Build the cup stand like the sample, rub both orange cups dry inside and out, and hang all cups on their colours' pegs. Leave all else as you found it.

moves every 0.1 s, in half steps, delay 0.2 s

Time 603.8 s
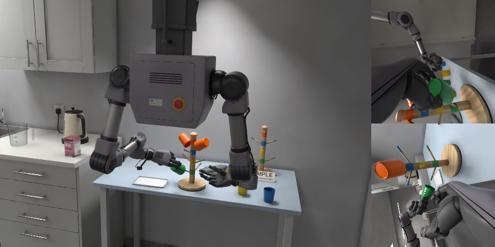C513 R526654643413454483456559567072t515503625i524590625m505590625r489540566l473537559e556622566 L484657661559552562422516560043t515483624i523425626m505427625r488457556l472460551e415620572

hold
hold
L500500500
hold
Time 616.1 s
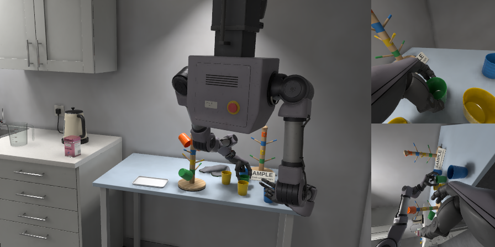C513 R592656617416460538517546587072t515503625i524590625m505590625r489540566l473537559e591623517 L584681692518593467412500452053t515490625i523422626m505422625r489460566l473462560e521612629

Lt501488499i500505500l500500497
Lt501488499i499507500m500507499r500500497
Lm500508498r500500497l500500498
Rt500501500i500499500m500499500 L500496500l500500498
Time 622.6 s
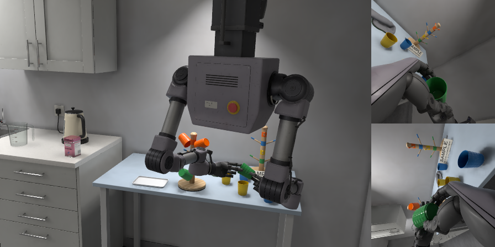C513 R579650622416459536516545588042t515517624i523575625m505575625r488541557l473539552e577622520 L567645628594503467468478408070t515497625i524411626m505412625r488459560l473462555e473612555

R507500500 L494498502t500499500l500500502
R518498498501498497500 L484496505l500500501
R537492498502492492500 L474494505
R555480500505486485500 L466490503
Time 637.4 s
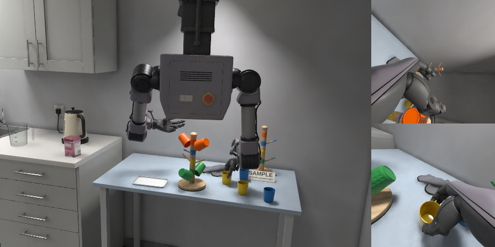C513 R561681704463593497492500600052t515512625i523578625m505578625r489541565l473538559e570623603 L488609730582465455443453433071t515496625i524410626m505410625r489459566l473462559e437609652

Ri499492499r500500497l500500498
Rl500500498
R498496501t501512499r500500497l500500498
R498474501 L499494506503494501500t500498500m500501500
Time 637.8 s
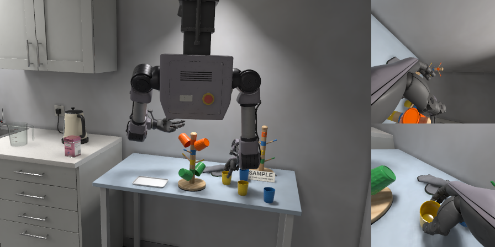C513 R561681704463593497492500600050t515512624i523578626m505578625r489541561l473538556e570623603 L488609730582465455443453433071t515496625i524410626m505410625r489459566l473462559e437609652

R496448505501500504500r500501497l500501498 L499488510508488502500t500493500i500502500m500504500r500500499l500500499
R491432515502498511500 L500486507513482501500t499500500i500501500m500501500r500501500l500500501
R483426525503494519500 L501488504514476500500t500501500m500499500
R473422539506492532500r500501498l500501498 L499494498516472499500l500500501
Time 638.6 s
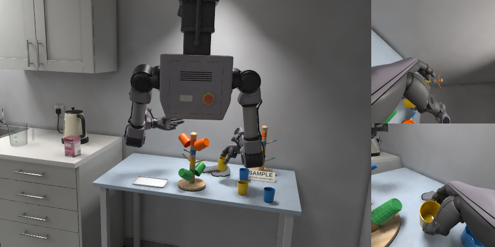C513 R553658713441581499487492599050t515512625i523577626m505577625r488542556l472539552e577622610 L488607731591472471462465414069t515495625i524411626m505411625r489460566l473462560e436616639

R440414532510492553500 L481512471517474501500
R434410524510492553500 L480506473517476501500
R433412518509492551500 L480500477513480501500
R429414513509490551500 L485498484510486501500
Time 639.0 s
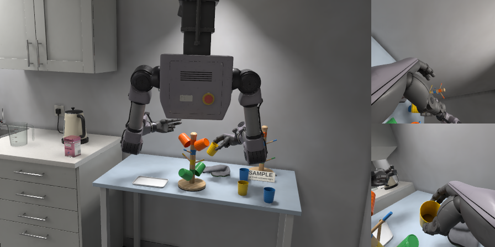C513 R540639721416554499486480597050t515512625i523577626m505577625r488542555l472539551e579621617 L485610726596476486480477405070t515496625i524411626m505411625r489460566l473462560e433620626

R425418506508490549500 L488498489507492500500
R418420503510492548500
R416426500510494548500 L496500498500498500500
R423440500508494542500
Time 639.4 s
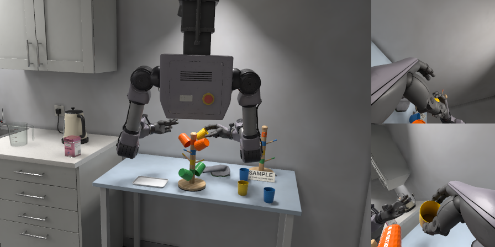C513 R524620723402521495489469594050t515512625i523577626m505577625r488542555l472539551e571622621 L482610724597477493489483402070t515496625i524411626m505411625r489460566l473462560e430620620

R435452499506494534500
R454466499505496526500
R470480498503498515500
R486492500502500506500
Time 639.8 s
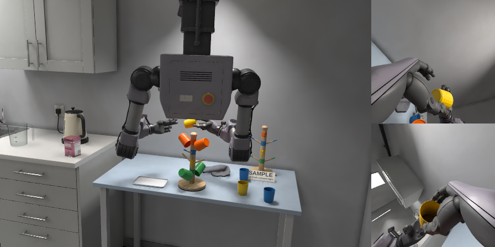C513 R509607723401493492495462592050t515512625i523577626m505577625r488542555l472539551e559622624 L481610724597477494490483402070t515496625i524411626m505411625r489460566l473462560e430620620

R493498500499500503500t502513499r500501500l500501499
hold
hold
hold
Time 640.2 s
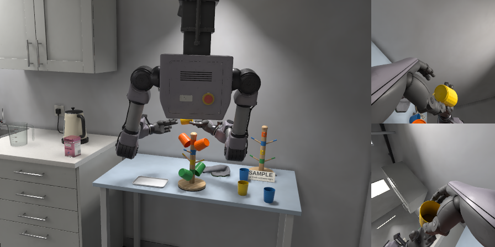C513 R506605722401488491497461592050t515512625i523578626m505577625r488543555l472540551e557621624 L481610724597477494490483402070t515496625i524411626m505411625r489460566l473462560e430620620

L516496499t500497500i500502500m500504500
L529494498t500496500i500503500m500505500
L540492495502502499500t500496500
L540492495t500497500i500503500
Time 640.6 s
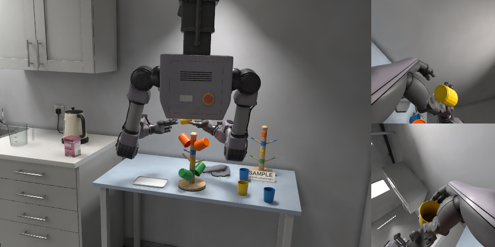C513 R506605722401488491497461592050t515512625i523578626m505577625r488543555l472540550e557621624 L483609723597477494490483402068t515495625i524412626m505412625r489460566l473462560e434621620

L531494496t500497500i500501500m500502500l500500499
L521496499t499500500m500501500l500500499
L509498499t499500500
Lt500495500i500502500m500502500
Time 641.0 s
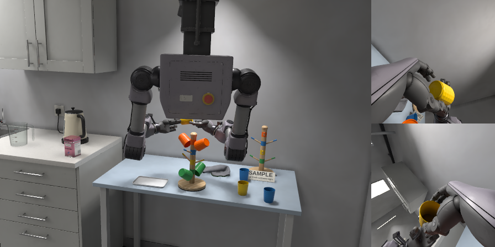C513 R506605722401488491497461592050t515512625i523578626m505577625r488543555l472540550e557621624 L491608723597477493489484402060t515491625i524415626m505416625r489460566l473462559e441622619

L500500500t500499500i500500499m500499500l500500501
Lt500499500m500501500
Lt500500499i500501500m500502500
L502500499t500496500i500504500m500505500
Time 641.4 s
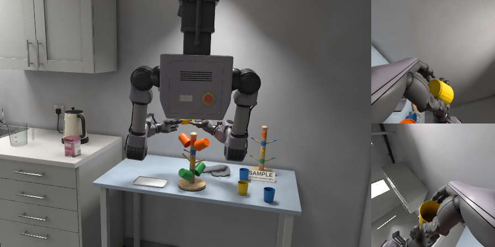C513 R506605722401488491497461592050t515512625i523578626m505577625r488543555l472540550e557621624 L491608723597477493489484402058t515489625i524415625m505416625r489460566l473462560e441622619

L503500501i499506500m500505500
L504500499t500495500m500505500
Lt500496500i500505500m500505500
L502500499t500496500i500505500m500505500
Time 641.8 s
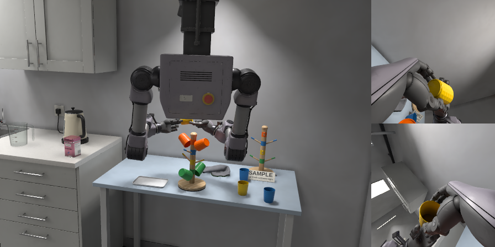C513 R506605722401488491497461592050t515512625i523578626m505577625r488543555l472540550e557621624 L492608723597477493489484402049t515485624i523420625m505422625r489460566l473462560e442622619

Lt500496500m500501500
Lt500501500i500501500
Lt500496499i500501500m500503499l500500499
Lt501491499i500504500m500506499r500499498l500500497
Lt501486498i500506499m500507498r500500497
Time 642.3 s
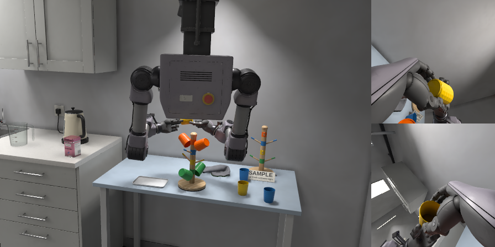C513 R506605722401488491497461592050t516512625i523577626m505577625r488543555l472540550e557621624 L492608722597477493489484402046t515484624i523423625m505424625r489460566l473462560e442622619

Rt500513499
Lt501487498i499507499m500508498r500500497l500500498
Lr500500497l500500498
Ll500500498
Lr500500497l500500498
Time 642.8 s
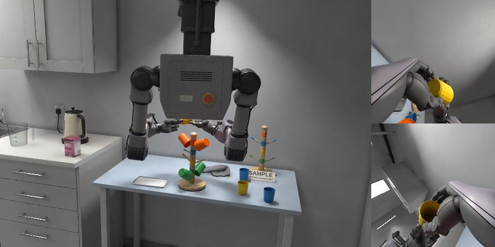C513 R506605722401488491497461592050t515512625i523577626m505577625r488543555l472540550e557621624 L492608722597477493489484402043t515482624i523424625m505425625r489460562l473462556e442622619

Rt500510499i500495499m500496499
Rt500503500i500498500m500498500 Lr500499497l500499498
Rt500499500i500501500m500501500
hold
Ri500501500m500501500 Lr500499499l500499498
Rt500499500i500501500m500501500
Rt500497500i500503500m500503500
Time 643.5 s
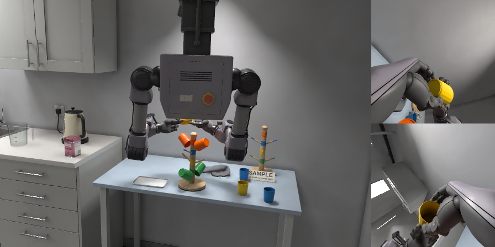C513 R506605722401488491497461592054t515510625i523579626m505578626r488543555l472540550e557621624 L492608722597477493489484402043t515482624i523424625m505425625r488459557l472461552e442622619

Rt500493500i501508500m500509500r500499503l500499503 Lr500499499l500499499
Rt500492500i501510500m500511500r500497506l501498505
Rt500495500r500497506l501498506
Rt500499500r500498507l500498505
Rt500501500l500499504
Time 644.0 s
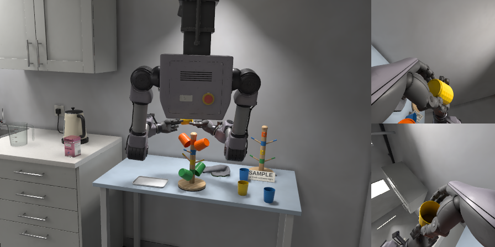C513 R506605722401488491497461592070t515503625i524587626m505588626r488541559l473539554e557621624 L492608722597477493489484402043t515482624i523424625m505425625r488458556l472460551e442622619

R503500501r500500504
R516500499t500501500l500500502 L494500502
R532500498501500497500 L488502503
R544506495500502488500 L481504508501502504500
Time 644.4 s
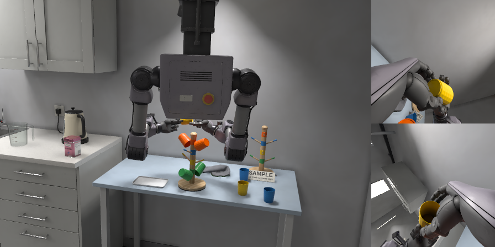C513 R506605722401488491497461592072t515503625i524589626m505590626r489540565l473537559e558622624 L492608722597477493489484402043t515482624i523424625m505425625r488457556l472460551e442622619

R554514491496504479500 L478504514504506509500
R561528484494508468500 L476504522506510517500
R566538481493510459500 L474508529510512522500
R569548474493514452500 L473514532510514527500
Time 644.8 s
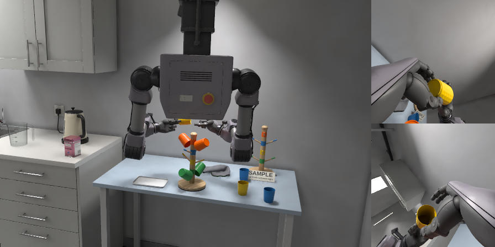C513 R516608721400499493494463593071t515503625i524589626m505590626r489540566l473538560e569622620 L488609724598482490487485402043t515482624i523424625m505425625r488457556l472460551e436621624

R571554470493518449500 L476522532512516530500
R574560466492520448500 L480532528512518533500
R576564463494522447500 L483542521513518535500
R577566457498522446500 L485550510512520533500
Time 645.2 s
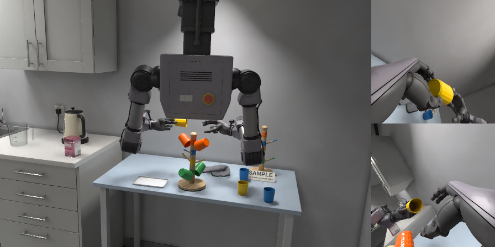C513 R531619716405532504493470595071t515503625i524589626m505590626r489540566l473538560e579622609 L483613730598502478479489403043t515482624i523424625m505425625r488457556l472460551e432616636

R577566453498522446500 L490558499511522531500
R576562448498520446500 L497560488510524530500
R577562445501518442500 L501562480510528530500
R572558441502516444500 L505560468509530528500
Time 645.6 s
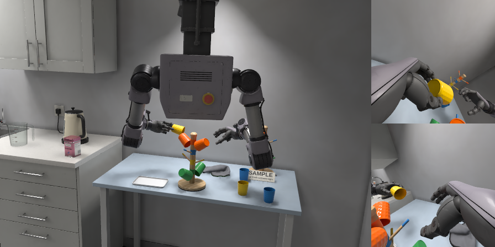C513 R548634708426566516498474597071t515503625i524589626m505590626r489540566l473538560e583620594 L480625731590526465467491406043t515482624i523424625m505425625r488457556l472460551e434613644

R569556438501514442500 L505560461507530526500
R565548434499512443500 L505550461507526522500
R560542435499510443500 L505540463504522517500
R548534442499508451500 L503526472503516512500
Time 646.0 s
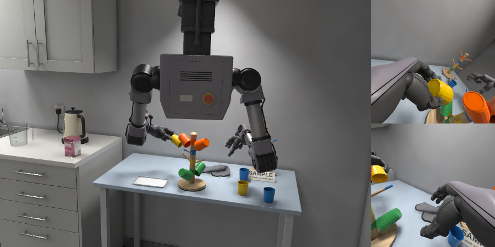C513 R565646696460589523498474596071t515503625i524589626m505590626r489540566l473538560e581618578 L480639724574545450450488414043t515482624i523424625m505425625r488457556l472460551e439613646

R538526452499506458500 L502516482501512509500
R526518466498506471500 L502508492
R516512477497504481500 L501502497501502502500
R508506490498502489500
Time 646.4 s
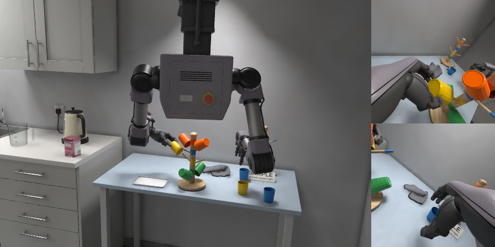C513 R576652684492597524495475597071t515503625i524589626m505590626r489540566l473538560e573615568 L480644718565551443442485420043t515482624i523424625m505425625r488457556l472460551e441613646

L500500500
R500500500
hold
hold
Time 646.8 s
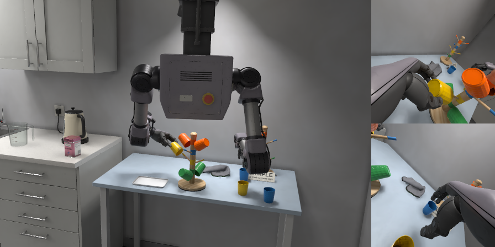C513 R578653682499597523495477597071t515503625i524589626m505590626r489540566l473538560e571615568 L480644718564552444442485420043t515482624i523424625m505425625r488457556l472460551e441613646

hold
L509508492
L520518482498502501500
L530526473
R502500499 L535528470
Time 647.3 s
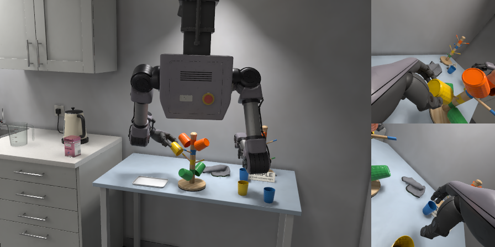C513 R578653682499597523495477597071t515503625i524589626m505590626r489540566l473538560e571615568 L481645717564552444442485420043t515482624i523424625m505425625r488457556l472460551e443614644

L538530466
L536530467
L529526474
L521522481
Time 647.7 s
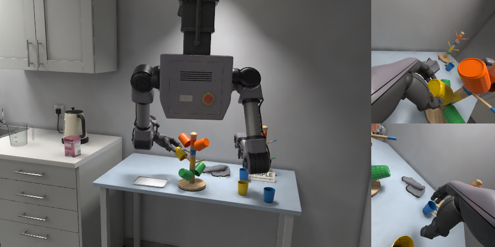C513 R578653682499597523495477597071t515503625i524589626m505590626r489540566l473538560e571615567 L489651711564551443441484421043t515482624i523424625m505425625r488457556l472460551e449617638

L513516487
L507510493
hold
hold
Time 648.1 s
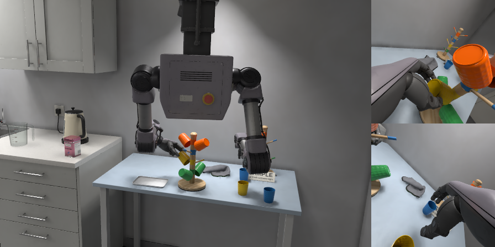C513 R578653682499597523495477597071t515503625i524589626m505590626r489540566l473538560e571615567 L493655707564551443441484421043t515482624i523424625m505425625r488457556l472460551e451619635

hold
Rt500499500i500502500m500501500 Lt500493499i500503499m500503499
Lt500499500i500501500m500501500
Lt500501500i500499500m500499500
hold
